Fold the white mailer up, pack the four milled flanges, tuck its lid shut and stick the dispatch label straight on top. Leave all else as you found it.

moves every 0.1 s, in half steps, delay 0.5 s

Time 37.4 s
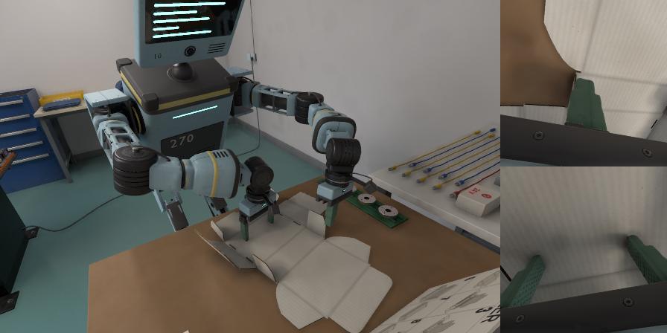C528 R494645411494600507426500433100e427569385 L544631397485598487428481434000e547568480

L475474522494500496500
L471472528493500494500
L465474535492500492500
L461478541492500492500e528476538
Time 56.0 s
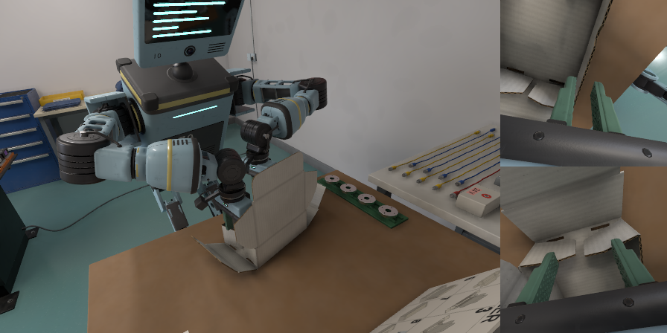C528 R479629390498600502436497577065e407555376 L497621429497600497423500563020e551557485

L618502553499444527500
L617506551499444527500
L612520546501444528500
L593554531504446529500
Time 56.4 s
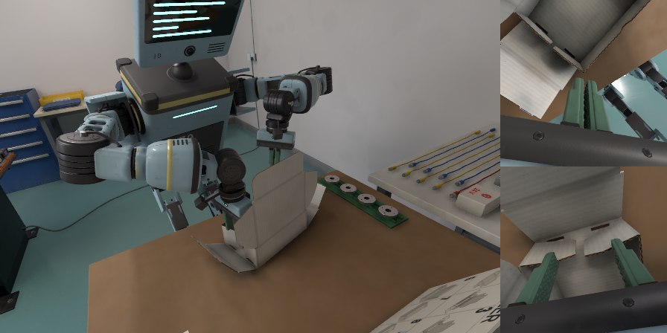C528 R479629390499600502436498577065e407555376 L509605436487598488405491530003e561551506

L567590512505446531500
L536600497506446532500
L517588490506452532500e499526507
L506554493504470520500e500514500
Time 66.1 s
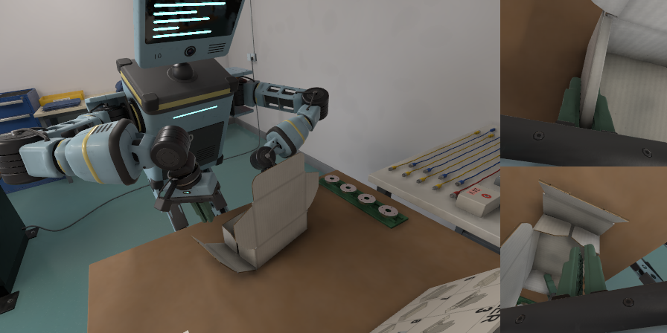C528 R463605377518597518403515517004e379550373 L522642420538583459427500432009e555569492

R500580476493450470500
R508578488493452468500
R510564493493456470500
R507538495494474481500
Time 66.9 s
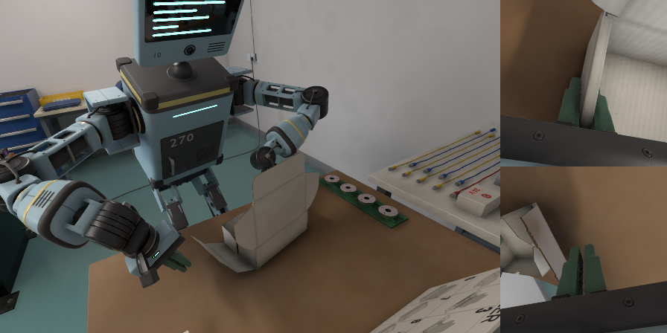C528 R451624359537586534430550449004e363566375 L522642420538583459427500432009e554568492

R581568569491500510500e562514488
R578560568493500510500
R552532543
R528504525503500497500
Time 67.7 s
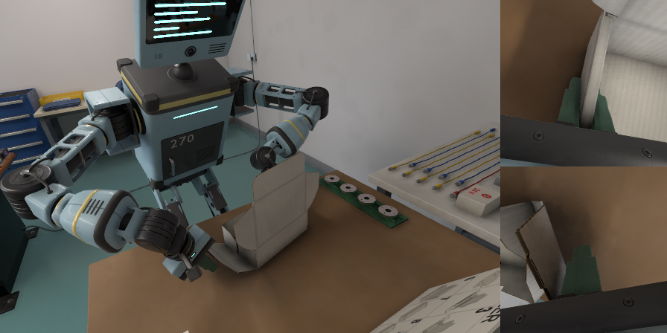C528 R465637371534588532435547441000e373572373 L522642420538583459427500432009e554568491

R525466522519500478528
R536472526508506483500
R544486531493510490508
R547496532482516495500e511480495
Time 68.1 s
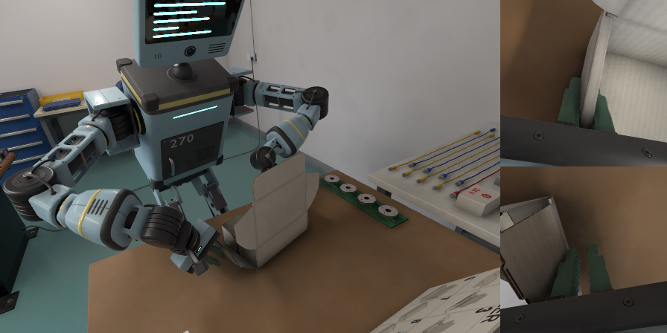C528 R469634374541584537438555444018e374573373 L522642420538583459427500432009e554568492

R543504529474520496500
R536506521466520498500
R527516516460518504491e534462494
R518524505452516510500e550456493
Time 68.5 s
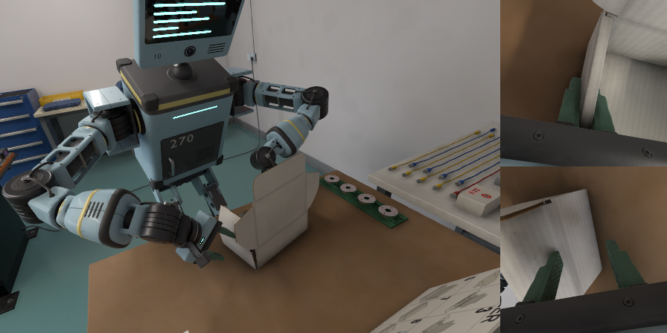C528 R473628379551575542444566450053e372575374 L522642420538583459427500432009e555568492

R509530496445516514500
R504536489444514516490
R503540488443510519500
R501536488448506521489
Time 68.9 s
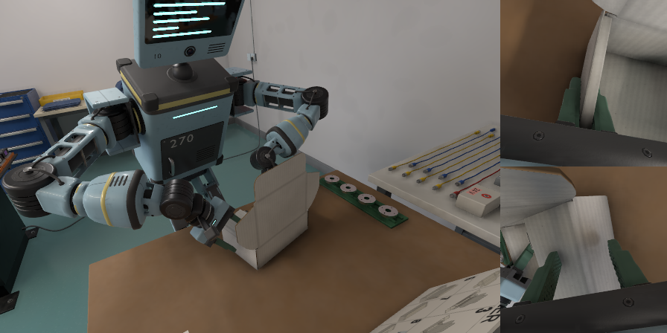C528 R483628385558580517439556444057e375570373 L522642420538583459427500432009e554568492

R500524489460504518500
R499514492475502513486
R496510491
R498508495499500503492
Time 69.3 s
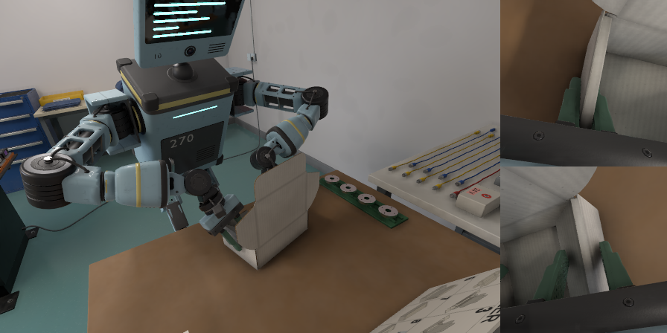C528 R485634386550584479429526435038e386565372 L522642420538583459427500432009e554568491

R495508493501500502492
R498508496501500502495
R498510496501502502495
R498512496
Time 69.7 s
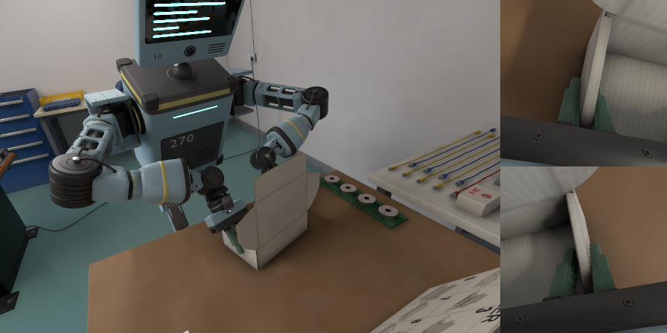C528 R484638384540581457426501433017e398567374 L522642420538583460427500431009e554568491

hold
hold
R498518496
R498524496
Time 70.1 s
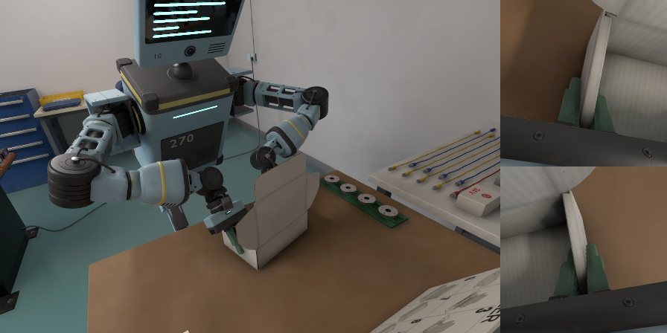C528 R483638383540580456426500432008e398567374 L522641420538583459427500431009e554568491

R498530496
R498538496501502502509
R498546496
R500544496
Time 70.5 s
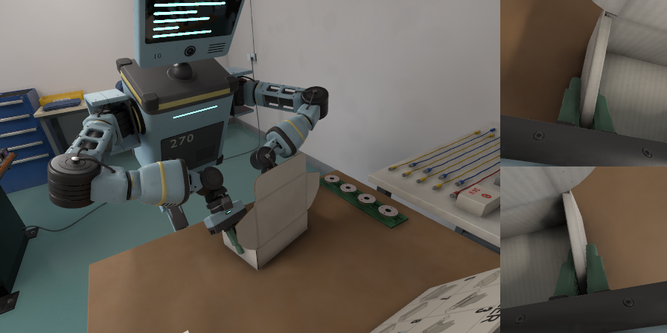C528 R483638383540580456426500432008e398567374 L522641420538583459427500432009e554568491

R501540493500500500500
R501540493
hold
hold
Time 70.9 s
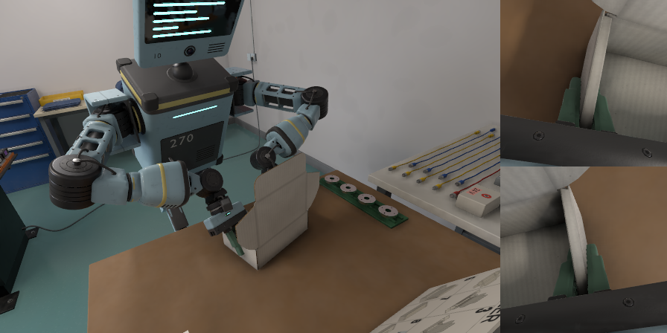C528 R483639383541580456426500432009e398568374 L522641420538583459427500432009e554568491

hold
R503538492496500495510 L505518496495500493511
hold
hold
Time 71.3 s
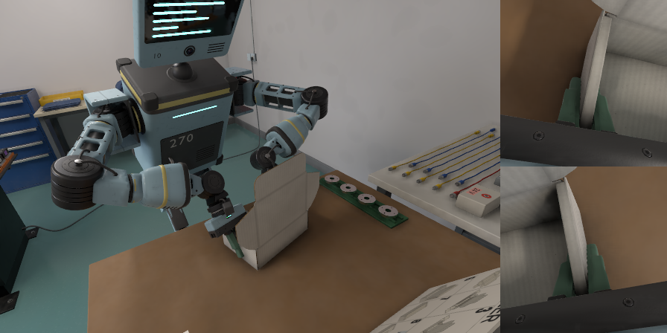C528 R483642384538582458426500433010e398569374 L522641420538583459427500432009e554568491

hold
R502522490494500496510 L504510498496500495510
R502494490 L504494498
R493462499492502497510 L494468507496500495510
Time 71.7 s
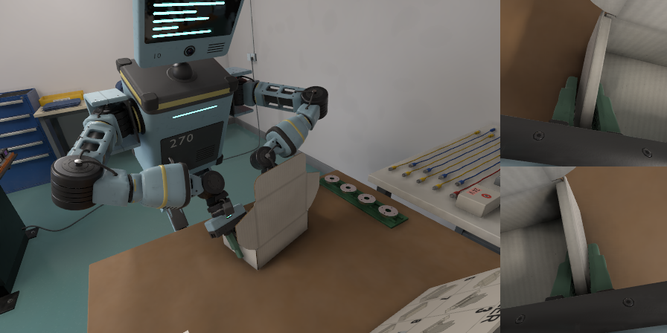C528 R483642384538582459426501433019e398569374 L522641420538583459427500432020e554568491

R478432519e482462495 L477436523e503466503
R461416526e469450494 L476416539e509450511
R457412506e454446494 L494412542e517446528
R467430489500500500506 L535432544503498503500
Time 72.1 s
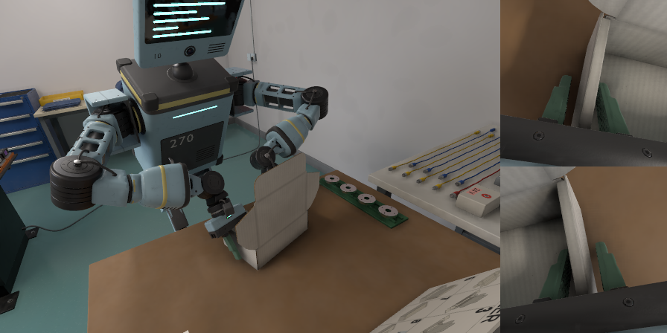C528 R483642384538583460426501432030e398569374 L522641420539582458427500432030e554568492

R484462483 L579462550508498508500
R495484483510506493500 L608486551511498510540e541482622
R496486480529518481500 L620496543511496510500e530486616
R489484476545526473500 L622498523511496510500e516494589
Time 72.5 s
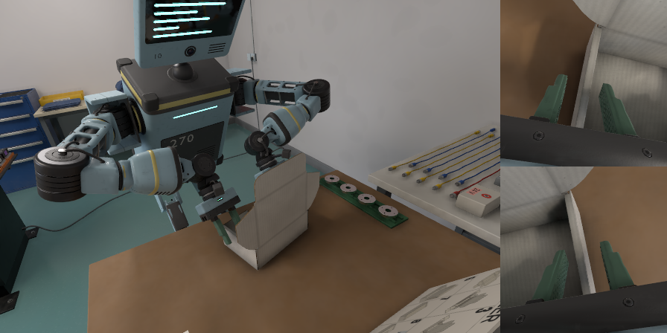C528 R479629387539581457426500433040e394561373 L519629425540581457427500432040e556561493

R489482474551528473500 L621502497511496510500e507496550
R493484475552530475500 L622510474511496510500e502500514
R494484476554530478500 L620512460509498511500e497504479
R494478476553528481500 L616510451509498509500e495502463
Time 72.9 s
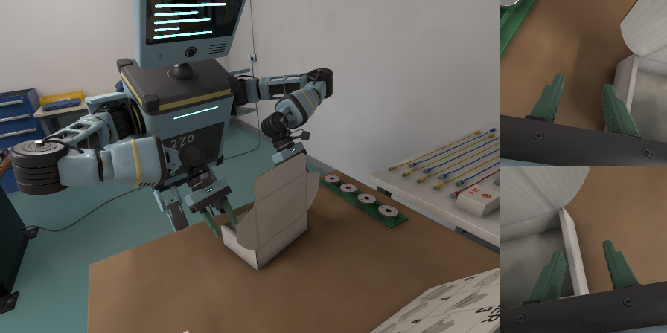C528 R474619383541582460424507436046e386556372 L537619436536585462428500431053e563555513

R491484480555528486500 L610522451510496509500e491510440
R493480479556528488500 L598524454510496509500
R494480481555528491500 L580532464510498509500
R494476481557526495500 L560530473510498509500
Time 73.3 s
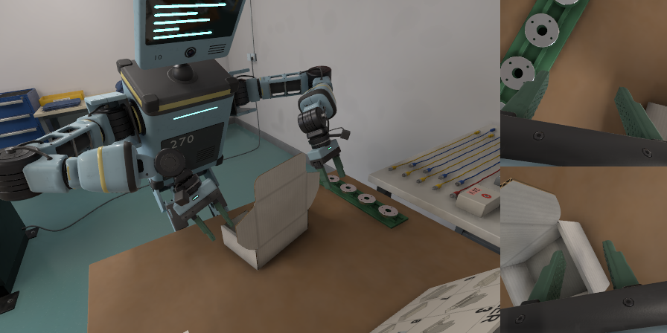C528 R472614378551584481417542463046e371559373 L563620434530590470430500429080e565554525

R495476483558526498500 L542528481510496509500
R495478483560526502500 L525520487508498508500
R495476485561524504500 L510512493
R494478487560522506500
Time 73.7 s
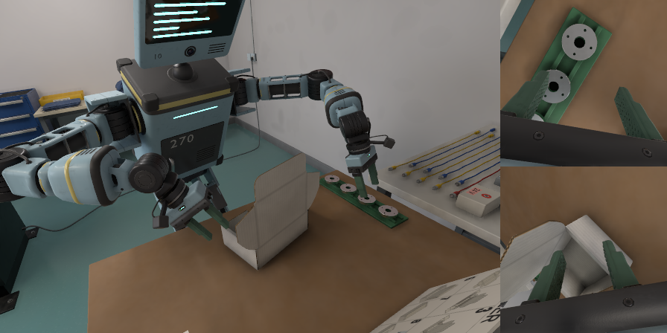C528 R470610373558582504418558503046e363560374 L586624424524594477431500427080e563556514

R495480489559522509500
R499486492560520513500e522504495
R499490494559518515500
R500492496548512514500
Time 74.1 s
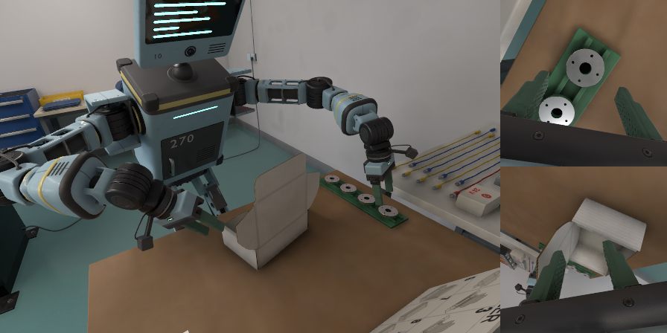C528 R469605369561575527423547543046e361562375 L595629421518597484433500426080e560561502

R499496498525506507500
hold
hold
R500502500
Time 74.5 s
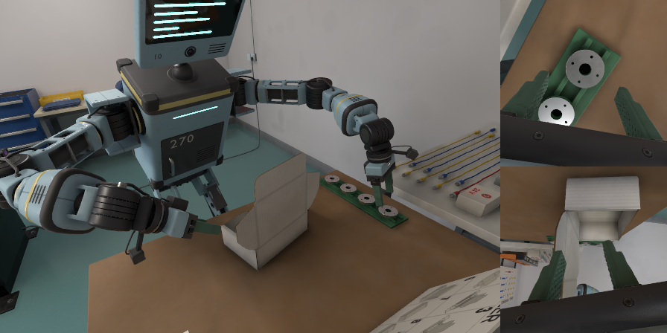C528 R468601367562564545429520568046e365564374 L595629421518597484433500426080e560561501

hold
hold
R499502503 L498500501
hold
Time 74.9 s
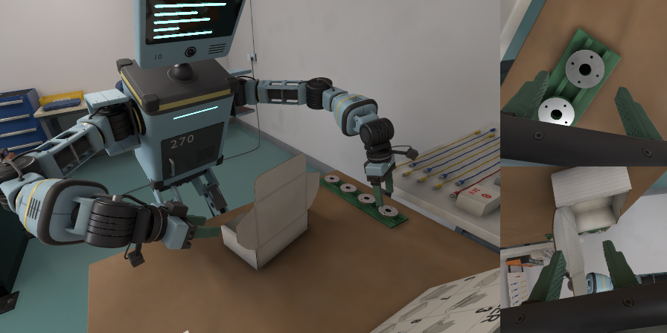C528 R468600366561557555433500574046e368565373 L595629421518597484433500426080e560561502

R498500501501500502500
hold
hold
L508526494500498500492
L517552488
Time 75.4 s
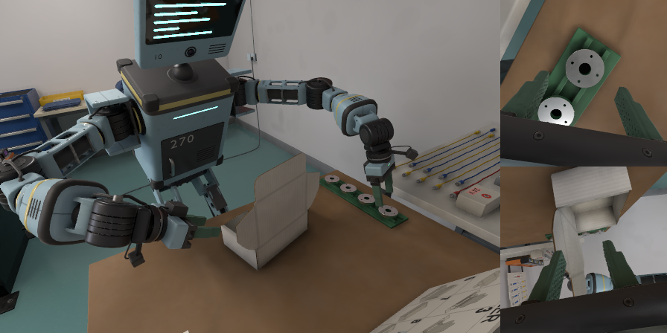C528 R468600367561557555433500574046e368565373 L594629421518597484432500426080e560561502

L514558487
L509546491
R500500500 L503526497e492510486
hold
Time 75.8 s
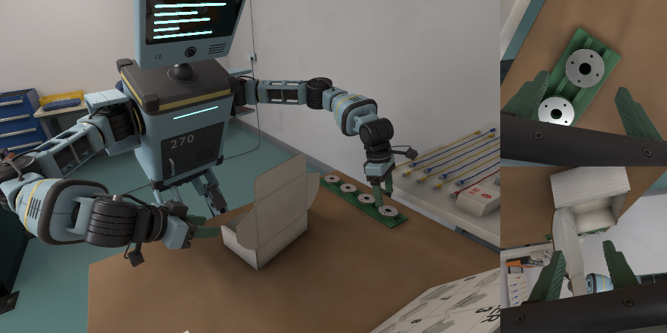C528 R468600367561557555433500574046e368565373 L595629421518597484433500426080e560561502

L502498499
L501502502500500500470
hold
hold
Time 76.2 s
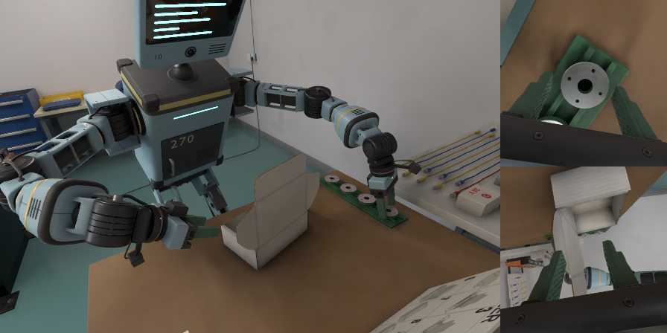C528 R468600367561557555433500574046e368565373 L597641418518597484433500426072e557568496

hold
hold
hold
hold
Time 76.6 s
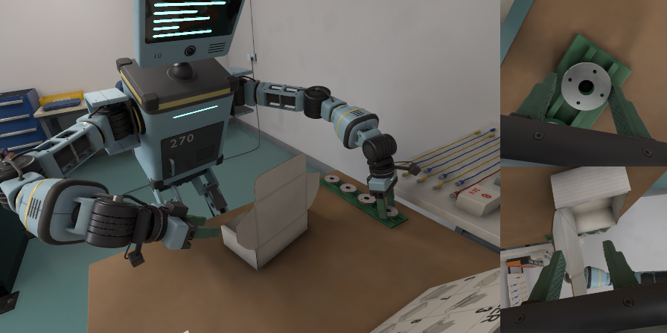C528 R468600367561557555433500574046e368565373 L597641419518597484433500426057e557568496

hold
hold
L500498500
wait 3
L495466502
L484436507
L460426518500502500500
L434438529e524454555
L416450537501502502500e521456563
L398468545e517468558
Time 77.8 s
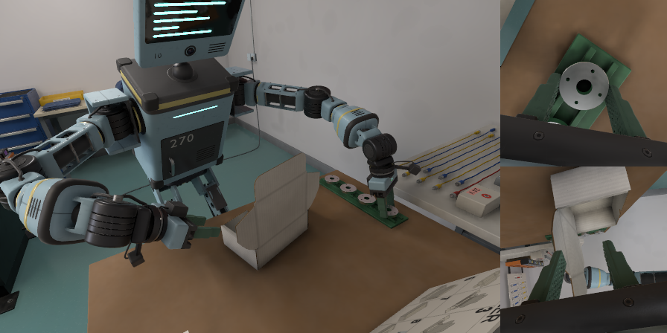C528 R468600367561557555433500574046e368565373 L597641419518597484433500426055e557568496

L385478551501504502500e513472553
L380484555
L376486551
L371486535503502501500
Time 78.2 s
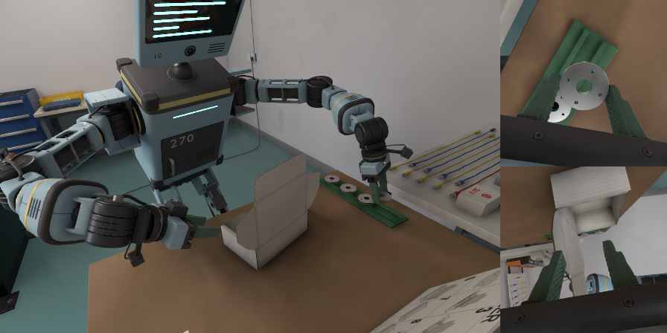C528 R468600367561557555433500574046e368565373 L589627422519597483433500426055e561559505

L374488503503504501500e491484465
L387494456501504502500e480488421
L396498419e467496390
L401504406500502500500e453498379
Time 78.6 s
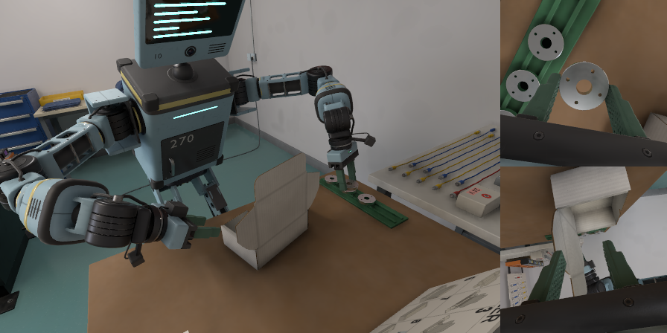C528 R468600367561557555433500574046e368565373 L566621433518597483431500428055e564552518

L404496402497504499500
L403506410500504500500
L402504408
L400508409500502500500e417510401
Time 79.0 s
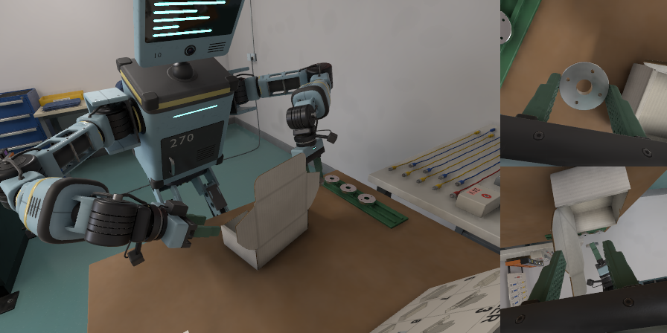C528 R468600367561557555433500574046e368565373 L542618435518597483430500429055e562549511

L411528417e415518413
L429568433498502501500e426542432
L455598457
L482600479
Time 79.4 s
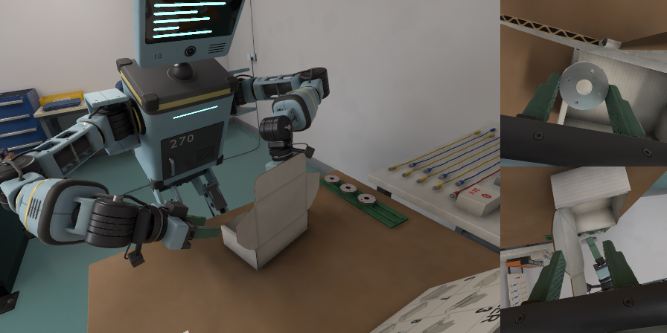C528 R468600367561557555433500574046e368565373 L519618413517597483428501430055e551550486

L498584496
L503552501
L503526501499500498511
hold
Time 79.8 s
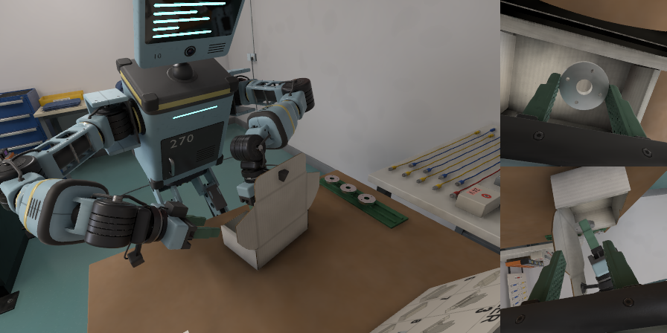C528 R468601367561557555433500574046e368565373 L501623397517597484428501431055e533556467

hold
hold
hold
hold
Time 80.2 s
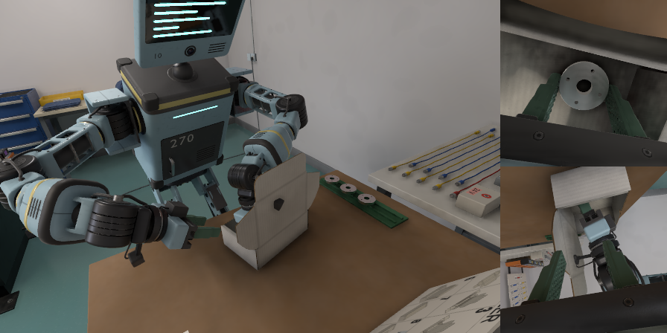C528 R468600367561557555433500574046e368565373 L497643392516597483427500431055e529566464

L500470500e504476500
L501436502e511456504
L509404509e521442513
L521394523e533438525
L547416547501500502500e556446547
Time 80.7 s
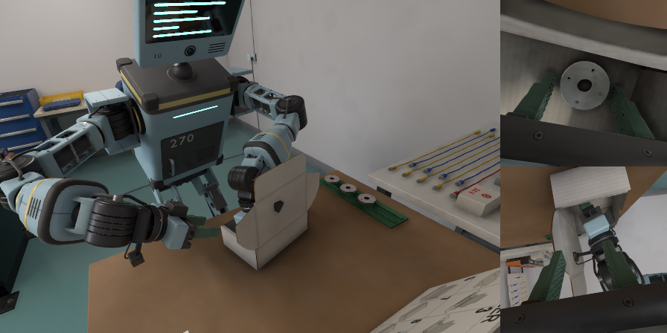C528 R468600367561557555433500574046e368565373 L497644392517597482427500431066e529567464

L571450571501500502514
L584478585503498501500
L588492590503498503500
L589500592503498503500e571494600
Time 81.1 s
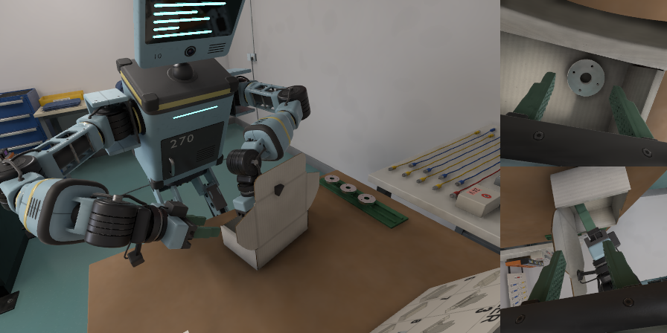C528 R468600367561557555433500574046e368565373 L498631393517597482427500431066e531559465

L589500592503496501500e561492604
L589500592503496501500e551496606
L592500588503498501500e545500611
L598504577503498503500e534502605
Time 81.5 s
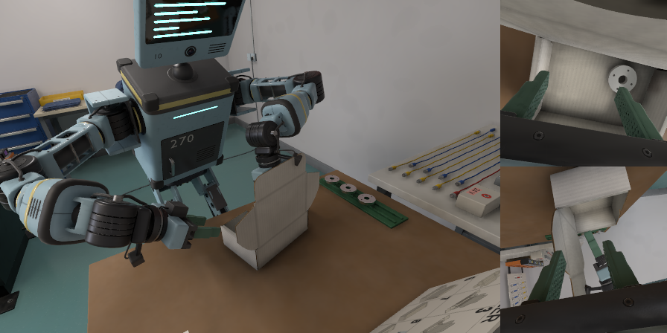C528 R468600367561557555433500574046e368565373 L513618409517597483428500431080e546551479

L606506562
L616502534503498501500
L621518516
L624518498503496501500
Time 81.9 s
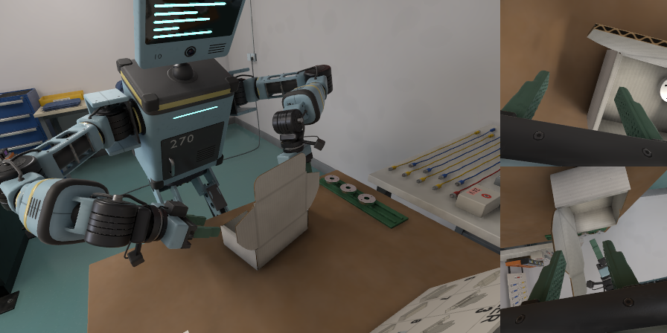C528 R468600367561557555433500574046e368565373 L533618429516597484429500429080e559550502

L619524491e500512496
L598528489500498500500e499512483
L575530491500498500500e498514481
L551528493502496499500
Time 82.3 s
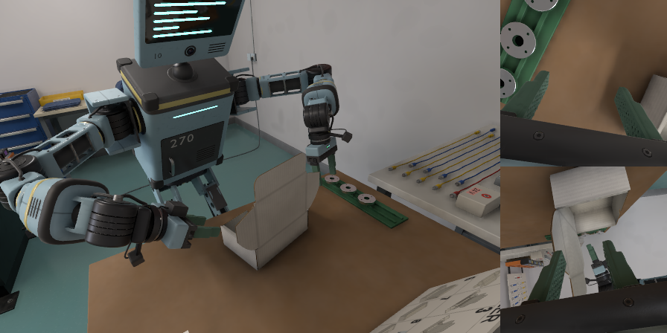C528 R468600367561557555433500574046e368565373 L553619440514598486430500429080e565551521

L534520494
L518512496500500500500
hold
hold
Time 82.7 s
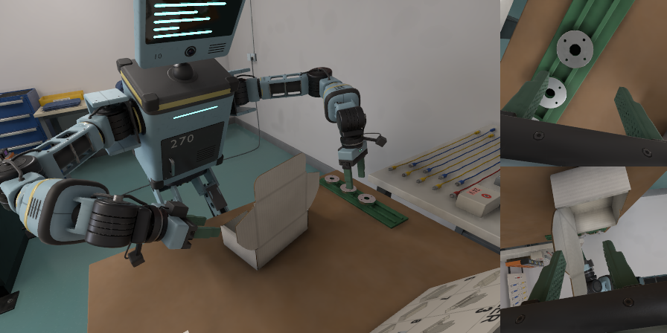C528 R468600367561557555433500574046e368565373 L580625439513598487431500427080e565555522

hold
L505526496500498500492
L508554492
L506560493
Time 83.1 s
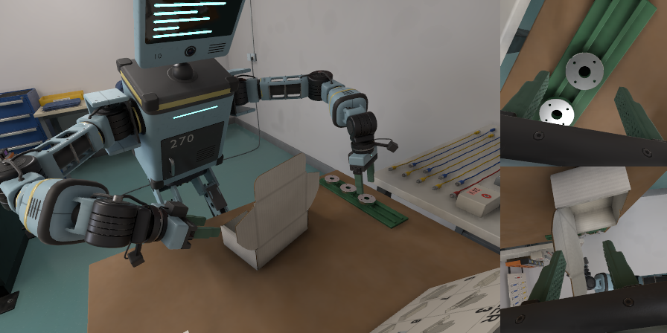C528 R468600367561557555433500574046e368565373 L586629438513598488432500426080e564557518

L503546497
L502526499
hold
hold
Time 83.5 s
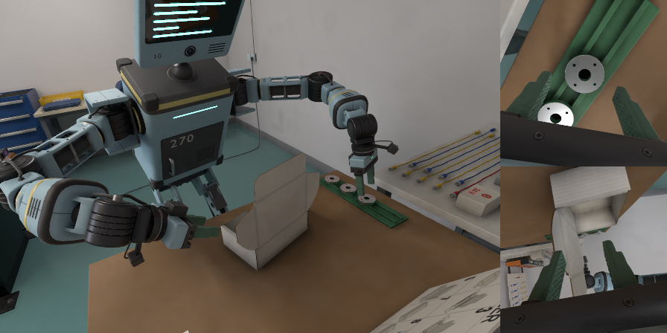C528 R468600367561557555433500574046e368565373 L587632437513598488433500426072e564558518

L500498500500500500470
hold
L500500500
hold
